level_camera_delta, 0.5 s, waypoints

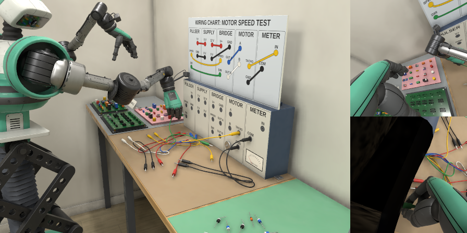R 9 446 1369, 7 92 39, 32 35 -88, 0, tips 15 40 124, 16 54 125, 7 44 68, -10 41 61, -22 40 55. L -229 157 1366, 0 100 0, -70 0 -71, 96, tips 15 12 123, 21 -106 124, 4 -106 125, -13 -107 122, -28 -104 102. Base. Camera 510, 0 31 95, 100 1 0

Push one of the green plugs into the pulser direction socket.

R466477481501490496507t500491501i499509501m500499505r500498504l501498504 L500500500 B500500500
